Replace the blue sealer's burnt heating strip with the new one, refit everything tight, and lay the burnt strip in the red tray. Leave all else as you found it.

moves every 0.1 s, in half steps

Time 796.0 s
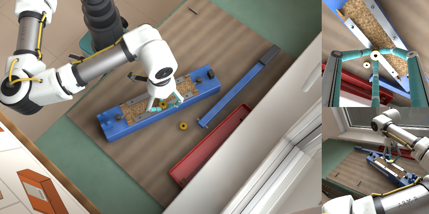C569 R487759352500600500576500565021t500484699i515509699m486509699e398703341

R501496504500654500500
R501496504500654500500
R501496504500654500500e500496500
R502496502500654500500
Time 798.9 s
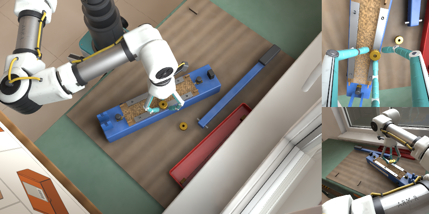C569 R488759352500600500523500403036t500476699i520513699m479512700e398702342

R499496504500346500500
R500496502500344500500e500502500
R500496502500346500500
R500498502500346500500
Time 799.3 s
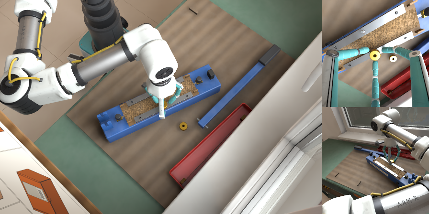C569 R488759352500600500590500457036t500476699i520513699m479512700e398702341

R499498504500346500500
R499498504498344500500e500502500
R499498504498344500500
R500496502498346500500
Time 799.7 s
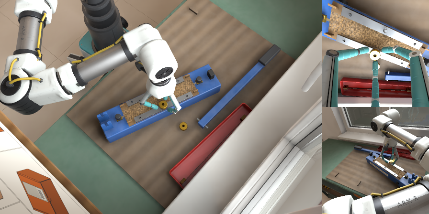C569 R488759352500600500590500543036t500476699i520513699m479512700e398702341

R500496502500346500500
R500498502500346500500e502502500
R499498504500344502500
R499498504500344500500
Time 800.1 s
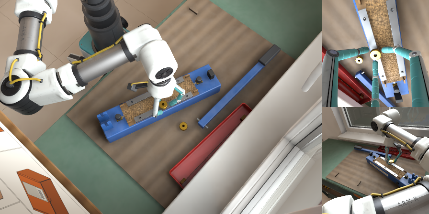C569 R488759352500600500523500597036t500476699i520513699m479512700e398703341

R499496504500346500500e496502501
R500498502500346500500
R500496502498346500500
R501498504498344500500
